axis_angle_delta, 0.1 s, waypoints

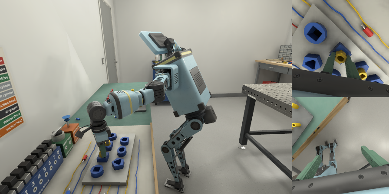R 307 -303 331, 0 0 -100, 0 -100 0, 110. L 106 846 54, 0 0 -100, 84 -54 0, 28. Base. Camera -381 1263 528, 48 -81 -33, -87 -49 -4

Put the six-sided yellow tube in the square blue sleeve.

right position: 0.0 0.1 0.0; rotation: -0.97 -0.15 -0.17 0.3
left position: 0.0 0.0 -0.2; rotation: -0.93 -0.37 -0.01 0.4; gripper: 3.5
base: 0.0 0.0 0.0
